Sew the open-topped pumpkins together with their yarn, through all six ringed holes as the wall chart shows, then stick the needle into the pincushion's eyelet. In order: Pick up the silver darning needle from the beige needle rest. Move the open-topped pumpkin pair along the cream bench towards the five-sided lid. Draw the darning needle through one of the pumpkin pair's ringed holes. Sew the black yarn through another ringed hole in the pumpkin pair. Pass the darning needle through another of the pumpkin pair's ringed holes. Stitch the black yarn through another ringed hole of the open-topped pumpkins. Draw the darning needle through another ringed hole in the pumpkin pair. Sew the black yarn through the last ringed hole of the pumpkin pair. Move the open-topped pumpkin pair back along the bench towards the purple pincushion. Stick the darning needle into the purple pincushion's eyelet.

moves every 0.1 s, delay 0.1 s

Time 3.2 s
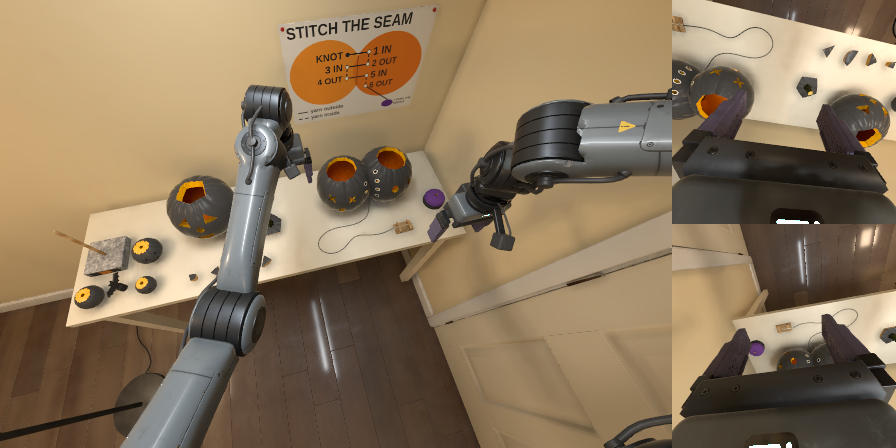C562 R562635317500600500403500476094e608522275 L467637351500600500403500476094e454613267

hold
B497504500
B490514500
B482527500
B475538500
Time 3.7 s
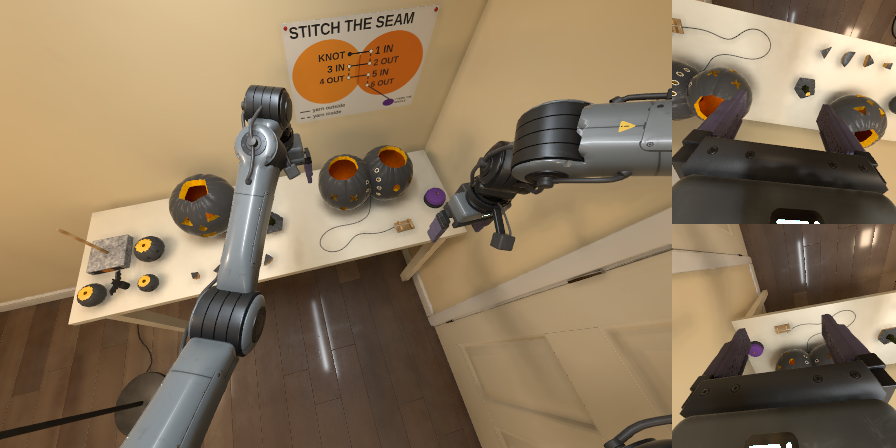C562 R562635317500600500403500476094e608522275 L467637351500600500403500476094e454613267

B471543500
B471542500
B476535500
B483525500
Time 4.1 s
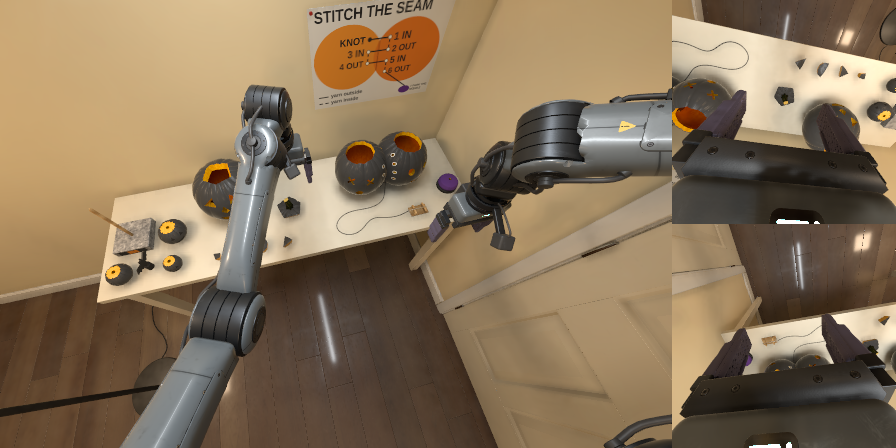C563 R562635316500600500403500476094e608522275 L467637351500600500403500476094e455613267

B492511500
hold
hold
hold
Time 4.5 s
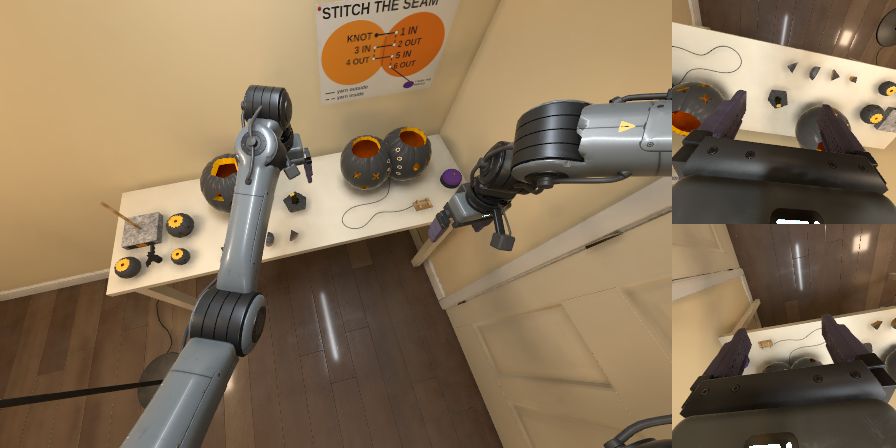C562 R562635317500600500403500476094e608522275 L467637351500600500403500476094e454613267

hold
hold
hold
R500500501
R501501503502500502500
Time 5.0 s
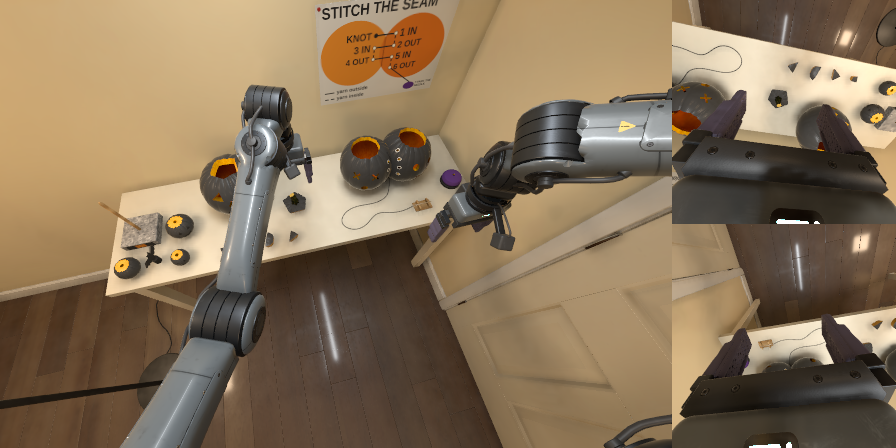C562 R562635317500600500403500476094e608522275 L467637351500600500403500476094e454613267

R503502506504499504500
R505503509505499506500e514505491
R505503513507499508500e518507489
R505503516510498509500e524512486
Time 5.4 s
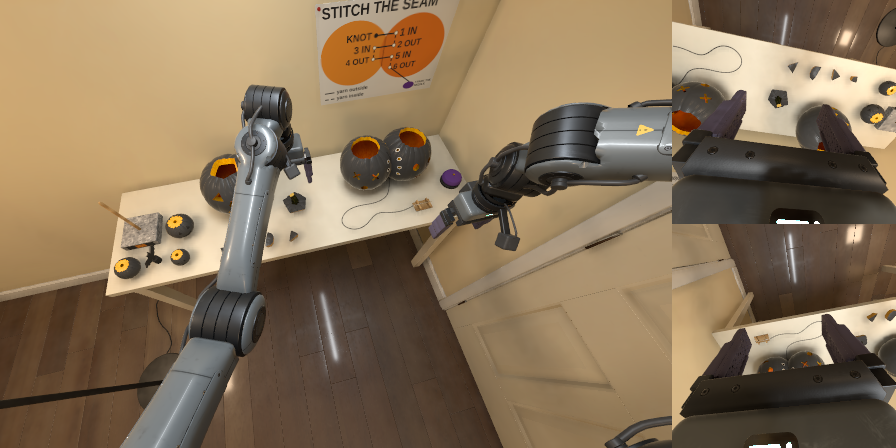C562 R564637321491599508404493475094e615525272 L467637351500600500403500476094e454613267

R506504518512498510500e528517483
R506505520514499511500e531522480
R505505521517500512500e532527478
R503506521518501512500e532532478
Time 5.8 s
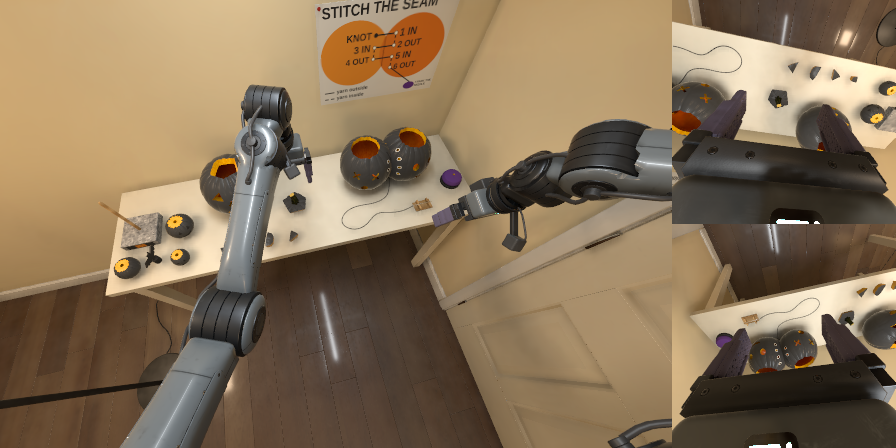C562 R566638330474592529406483470094e628534263 L467637351500600500403500476094e454613267

R501506521519502512500e531538478
R499505521520503512500e528543478
R496505519519504511500e524547480
R493505517518506510500e519551483
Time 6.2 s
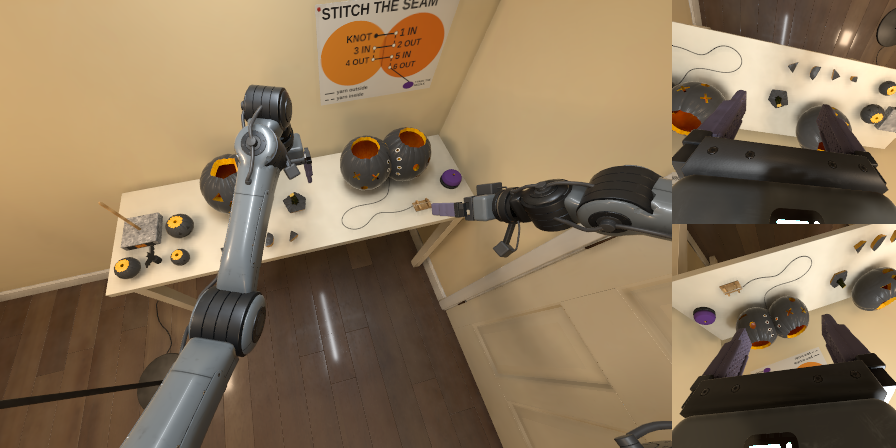C562 R566641339461575554409475468094e640552254 L467637351500600500403500476094e454613267

R490506515518508509500e514553486
R487506512516509508500e509553490
R483507509513509507500e503554493
R481507506510509506500e497553497
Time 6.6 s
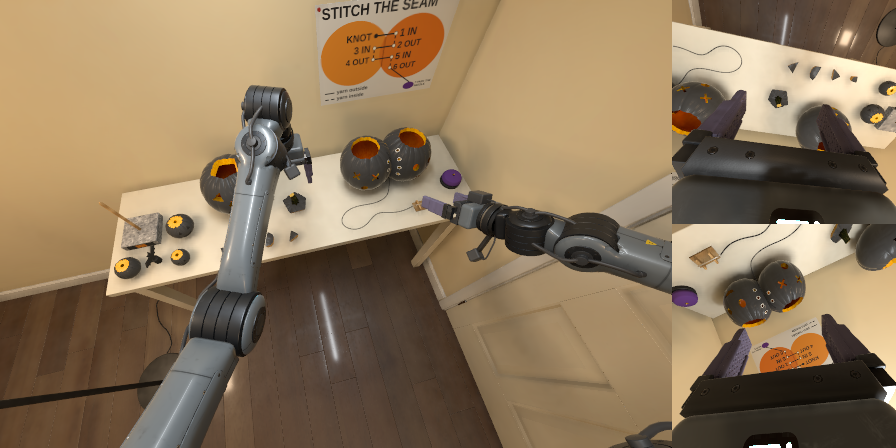C562 R560644344461554574408471473094e644577250 L467637351500600500403500476094e454613267

R479507503508509505500e494548500
R478506501506508504500e491542503
R477506499504506503500e488539504
R477506497502505503500e487535504
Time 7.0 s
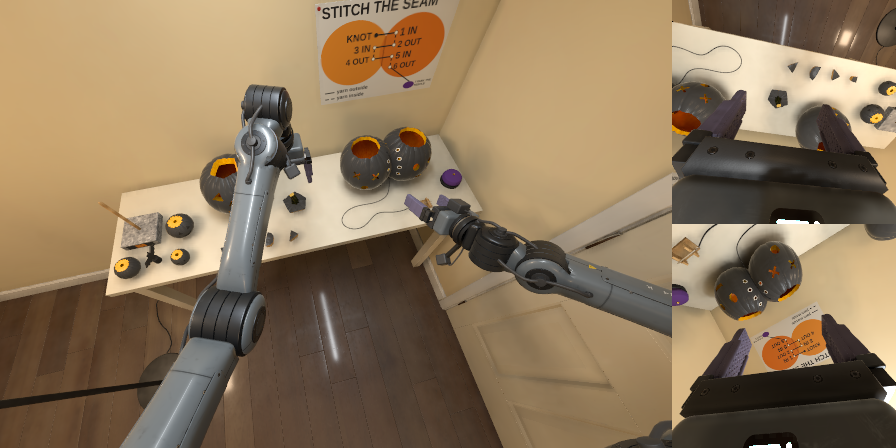C562 R551647345467545583407467481094e640596250 L467637351500600500403500476094e454613267

R479505496501505503500e487529505
R482504496e488522506
R485504497500502501500e491517505
R490502497
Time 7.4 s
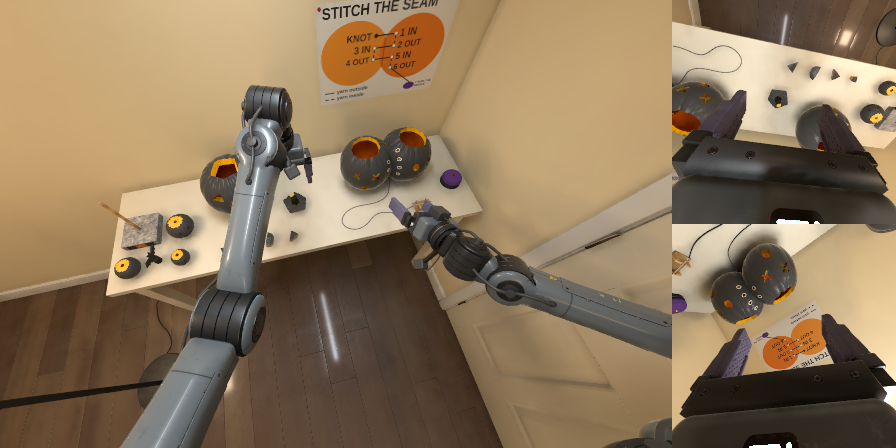C562 R542649343471544585407465486094e635606253 L467637351500600500403500476094e454613267

R494500498
hold
hold
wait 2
R496499504504496498500 L495499506502505504500
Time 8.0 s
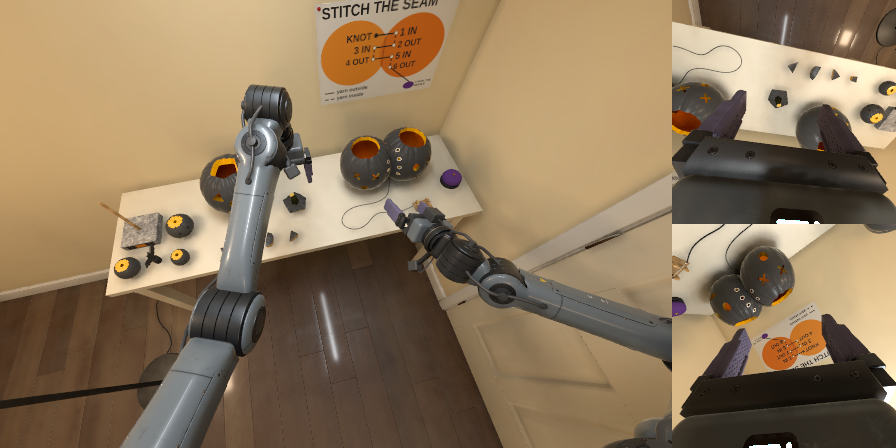C562 R541649343471543585408464486094e634608253 L467637351500600500403500476094e454613267

R500500500500500500500 L500500500500500500500
hold
hold
hold
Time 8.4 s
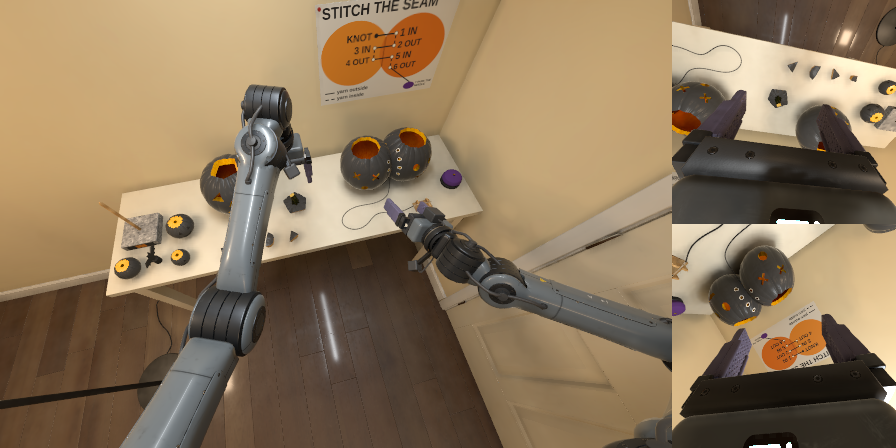C562 R541649343471544585407465486094e634608253 L467637351500600500403500476094e454613267

hold
hold
L498499502501501501500
L493495510505505505500
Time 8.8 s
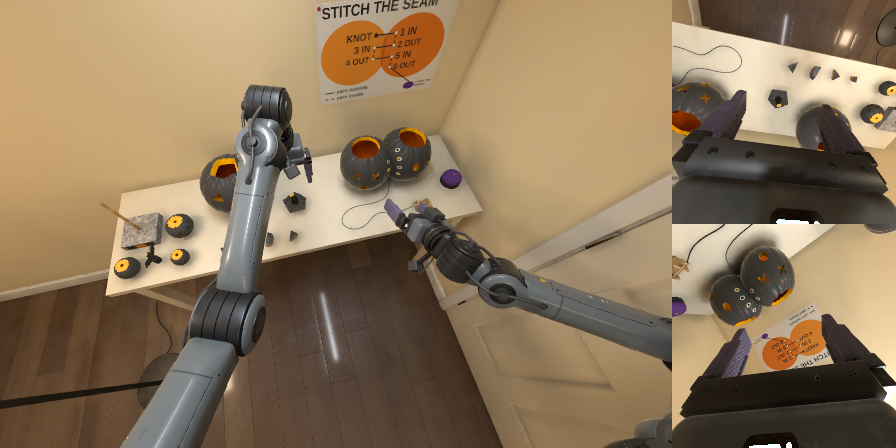C562 R541649343471544585407465486094e634608253 L466637351499600501403500477094e454613267

L484489523511512511500
L475481535516519517500
L469474544519525523500
L467468549519531528500
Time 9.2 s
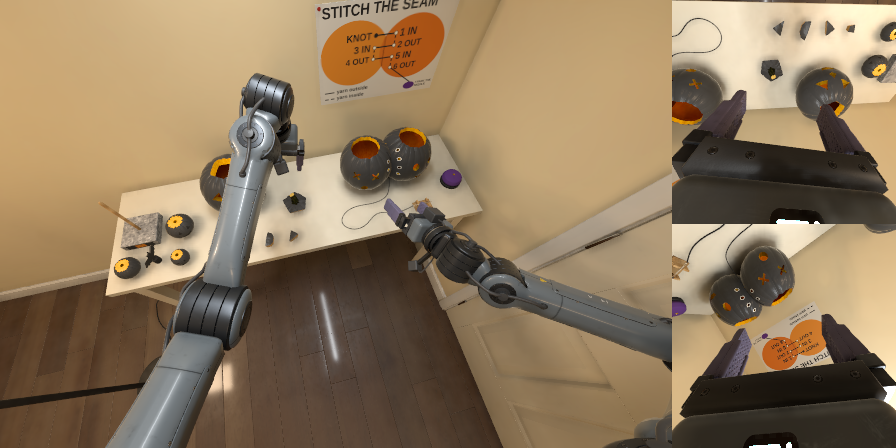C562 R541649343471543585408464486094e634608253 L456629366478594526403477501094e446609270

L468466548517534532500
L471468543513534533500
L475474535508531531500e469485502
L480481526504526527500
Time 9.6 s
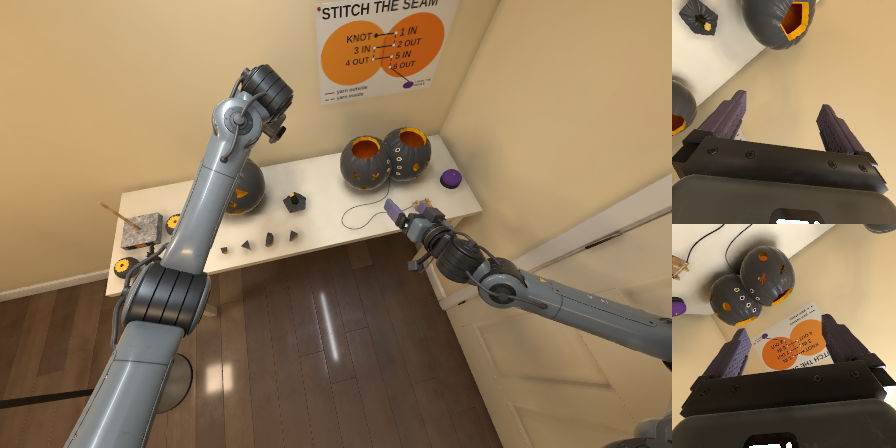C562 R541649343471543585408464486094e634608253 L444615385459570558435433536094e432600273

L485489518502520521500
L490494510501513512500
L496497504500505505500
hold
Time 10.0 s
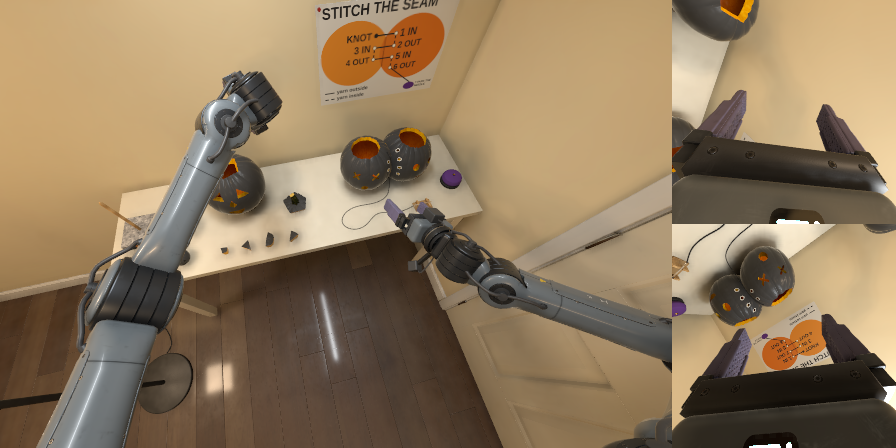C562 R541649343471544585408464486094e634608253 L439612390458560568460421546094e426597272

L500500500500500500500
hold
hold
hold
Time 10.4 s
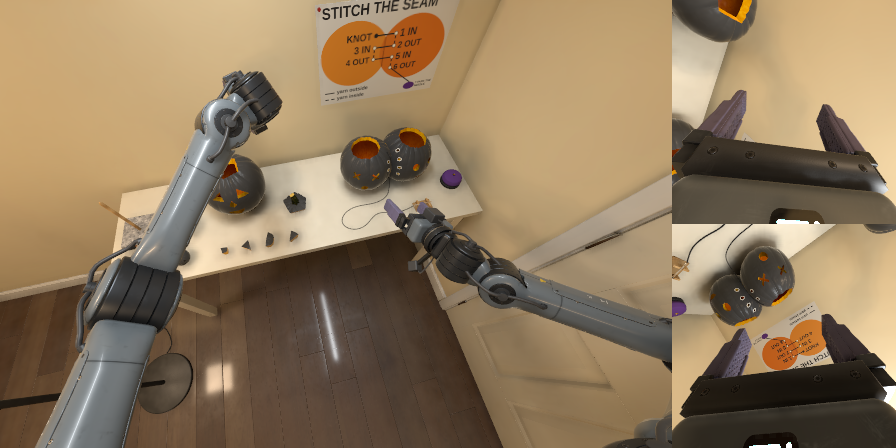C562 R541649343471544585408464486094e634608253 L439612390458560568460421546094e426597272

R494498505504495499500 L500500501499504505500
R487495510508488497500 L499500502498509511500
R478492517514480494500 L498499503497515520500
R471489523519473493500 L499498504496521527500
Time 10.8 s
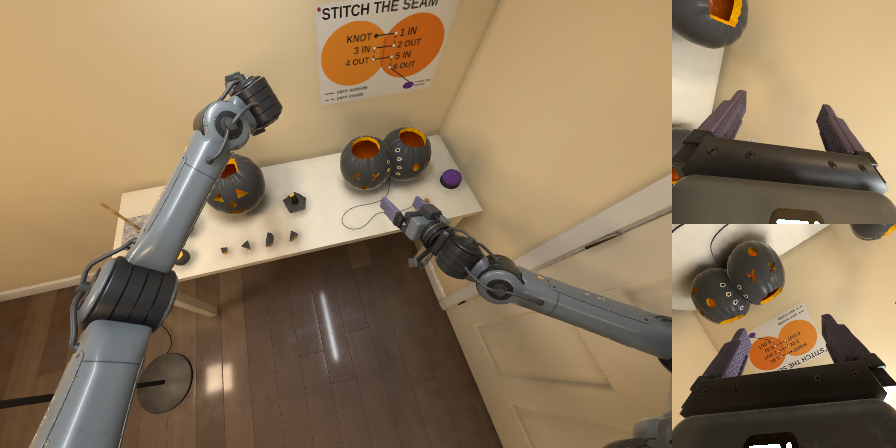C562 R535647347458535584410472466094e633609254 L439612391457555572481417552094e423596272

R466488524522468492500 L499499504495524531500
R465486523524466491500 L500500503494526532500
R466483518526466491500 L501502501493527532500
R467479512527467492500 L501503499493528531500
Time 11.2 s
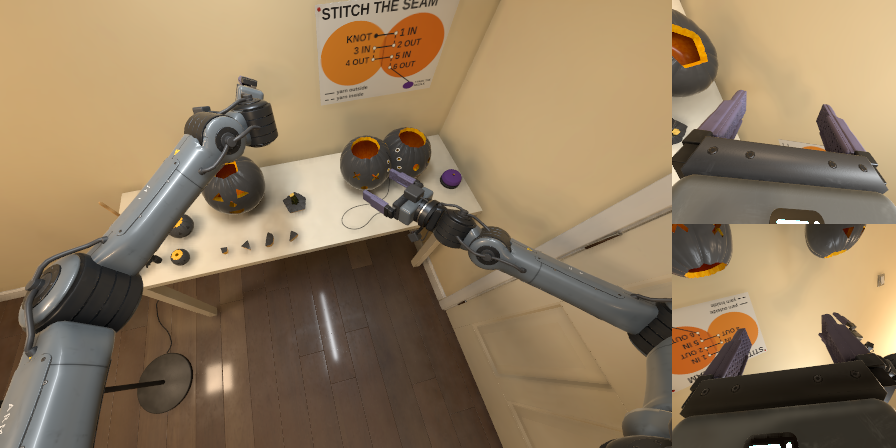C562 R520640357424515563437504422094e627612263 L439612392464542583542428555094e412589270

R470476507527468492500 L501504496493529530500
R471473504528469492500 L501504492493529529500
R471469501529470492500 L501504488492531528500
R471465499530471492500 L501505482492532526500
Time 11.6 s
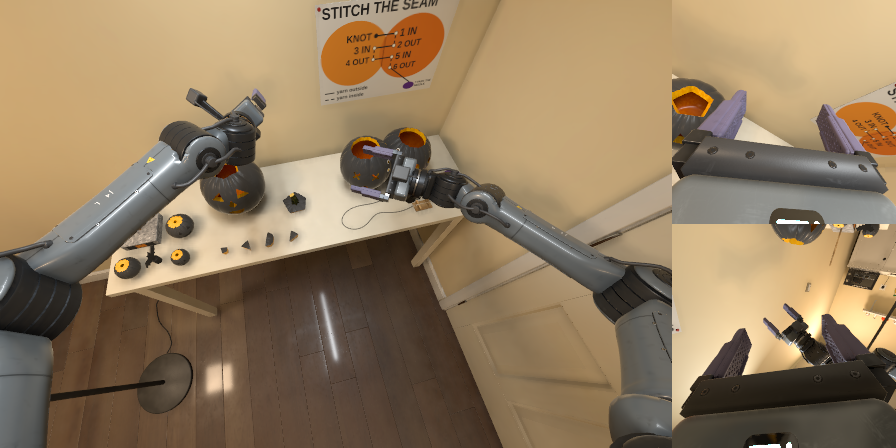C562 R507629359403507525481547414094e617608278 L439614388486540590588464530094e399579265

R470460497531472492500 L502503474492534523500
R469457496532474491500 L503501465491536520500
R467455496532477490500 L503496456491536517500
R466455495532480488500 L505492448491535513500
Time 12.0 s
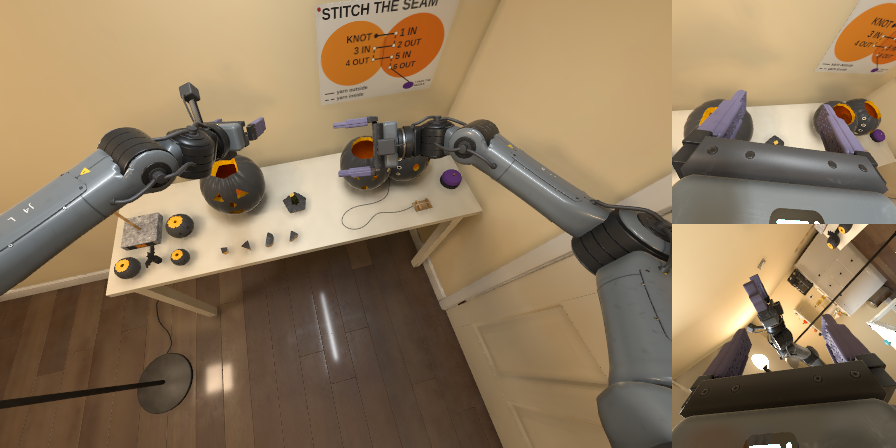C562 R493610357402517490520582446094e603591295 L440615373518552583598496481094e384569254

R466458494533483486500e469437525 L507488445491533508500
R467461495534485484500 L506487448492529504500e480480472
R470464496535488481500 L505489461494520502500e488487482
R473467498536491480500 L503492477496512501500e494492490
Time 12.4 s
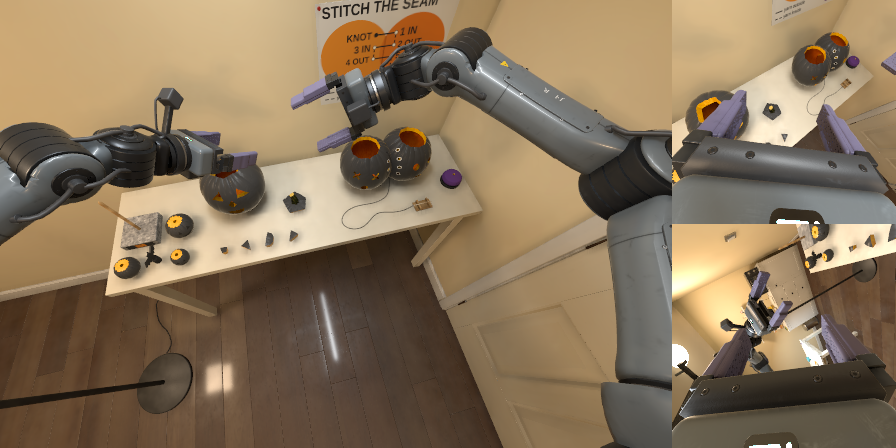C562 R478593355413548485548588501094e589562303 L442610351544563564582501443094e375562242

R480471500536493478500 L503496490498506500500e498495496
R486473502535494477500 L501498497499502500500e500500500
R493473505535496477500
R499476507535497477500
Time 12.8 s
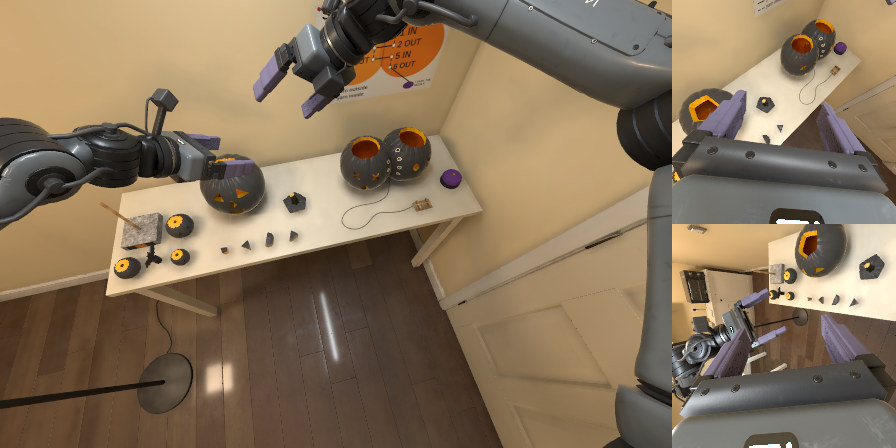C562 R472580356435575513571553547094e576536299 L443609349547565560579500438094e374561241

R501476508534498478500
R501478507530499480500
R500484505522499486500
R500490503513499492500
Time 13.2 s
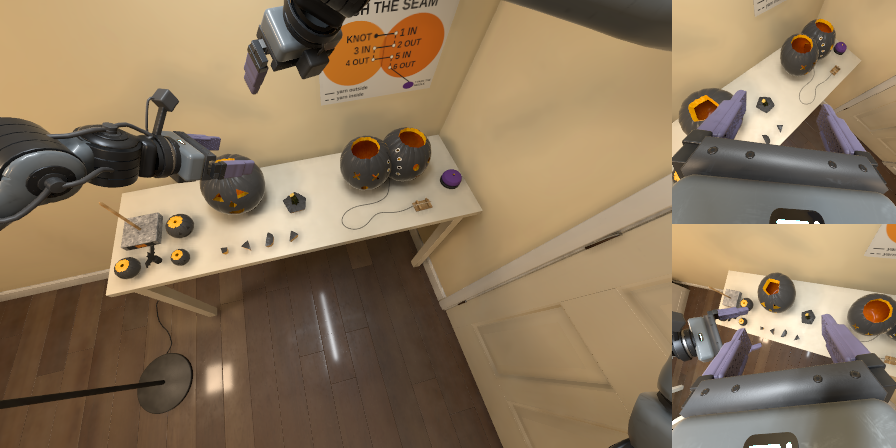C562 R472571359457578546578506562094e568521291 L443609349547565560579500438094e374561241

R500495501506500496500
R499498500
hold
hold
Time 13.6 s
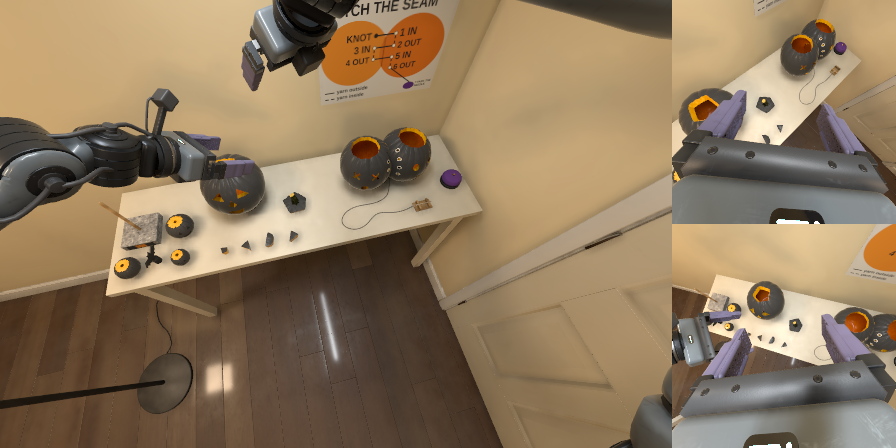C562 R472570359460577550578500563094e566520290 L443609349547565560579500438094e374561241

R500501500 L500501500
R500505500e500504499 L500504500e500504500
R500510500e500509499 L500509500e500509500
R500514499e499514499 L501514500e500514500
R500517500e500518500 L500517500e500518500
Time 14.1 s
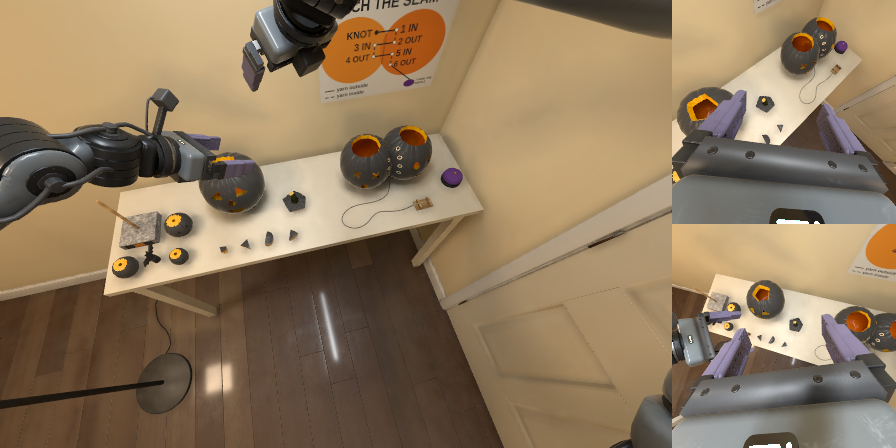C562 R472570359460577550578500563094e566519290 L443609349547564560579500438094e374561241

R500522500e500521501 L500522500e500521500
R500525500e501522502 L500525500e500523500
R500524500e501521501 L500524500e500522500
R500521500e500520500 L500521500e500520500
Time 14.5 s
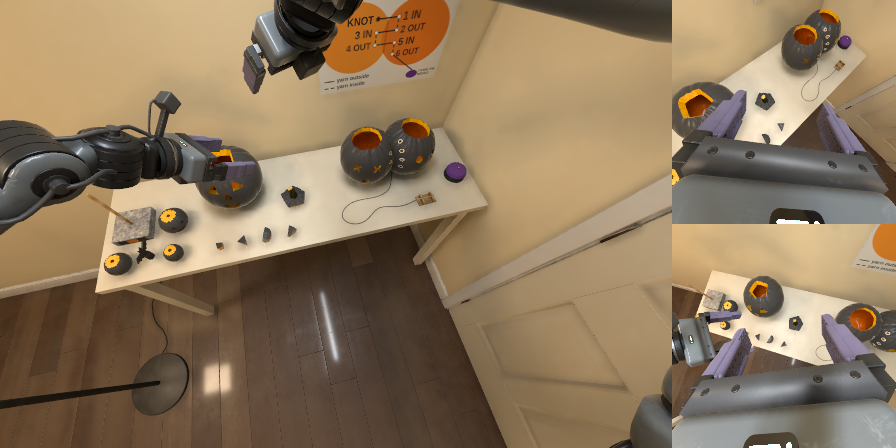C562 R472571359460577550578500563094e566520290 L443611349547565560579500438094e374562241

R500520500e500520500 L500520500e500520500
R500520500e500520500 L500520500e500520500
R500519500e500520500 L500519500e500519500
R500519500e500520500 L500519500e500519500
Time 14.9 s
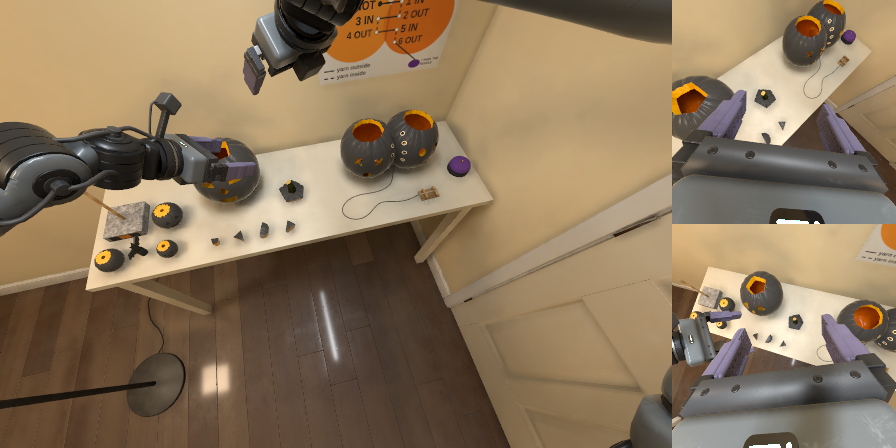C562 R472571359460577550578500563094e566519290 L443611349547565560579500438094e374561241

R500519500e500519500 L500519500e500520500
R500519500e500519500 L500518500e500519500
R500520500e500519500 L500519500e500519500
R500520500e500519500 L500520500e500519500
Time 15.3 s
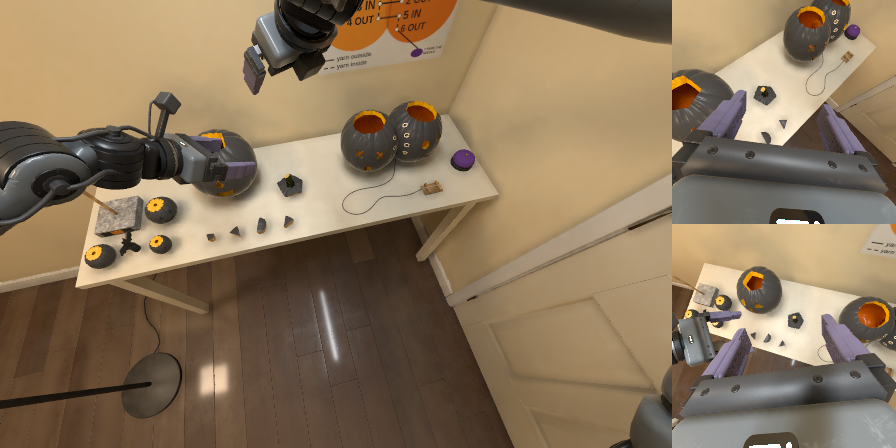C562 R472572359460577550578500563094e566520290 L443611349547565560579500438094e374562241

R500518500e500519500 L500519500e500519500
R500518500e500519500 L500519500e500519500
R500519500e500519500 L500519500e500519500
R500519500e500519500 L500519500e500519500
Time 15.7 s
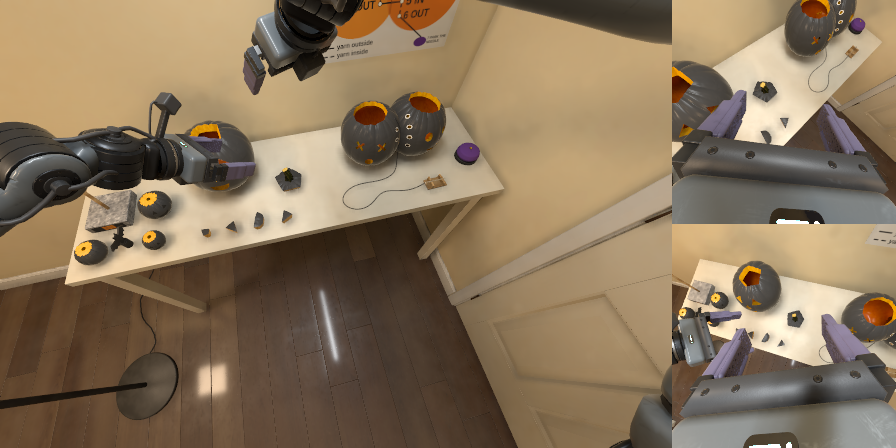C562 R472572359460577550578500563094e566520290 L443611349547565560579500438094e374562241

R500519500e500519500 L500519500e500519500
R500519500e500519500 L500519500e500519500
R500518500e500519499 L500518500e500519500
R500519500e500520499 L500519500e500520500
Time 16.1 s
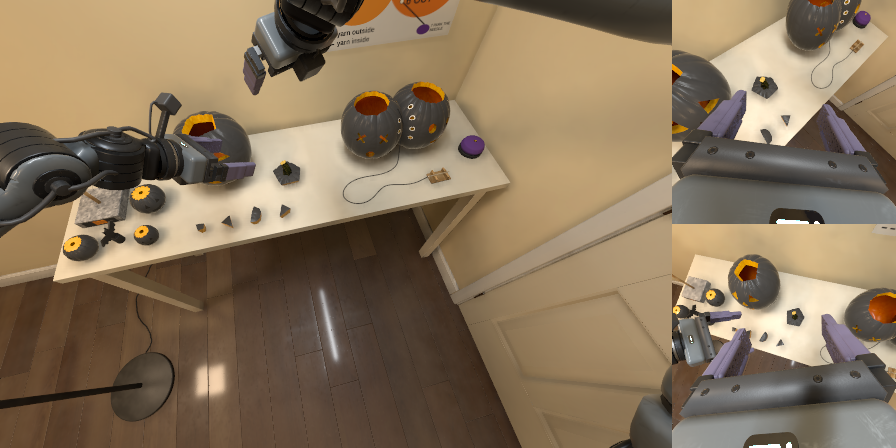C562 R472571359460577550578500563094e566520290 L443611349547565560579500438094e374562241

R500521500e500521500 L500520500e500521500
R500521500e500521500 L500520500e500520500
R500518500e500520499 L500518500e500519500
R500514500e499518498 L500514500e500518500
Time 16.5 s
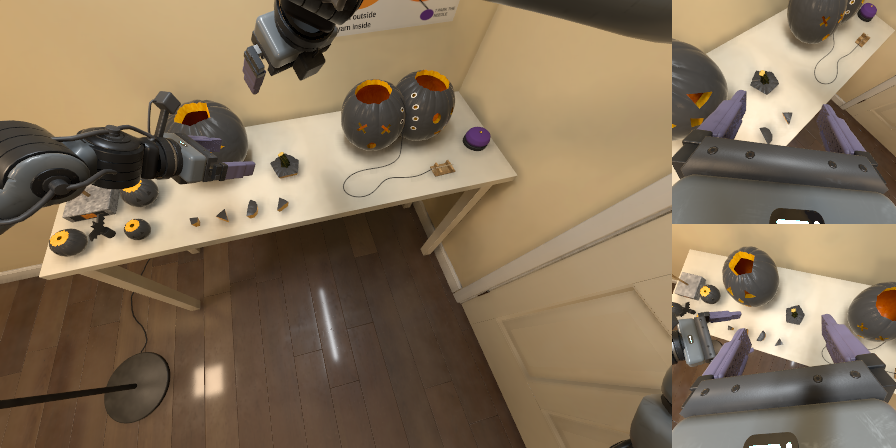C562 R472571359460577550578500563094e566519290 L443610349547565560579500438094e374560241

R500509500e499512499 L500509500e500512500
R500504500 L500504500
hold
L500502500
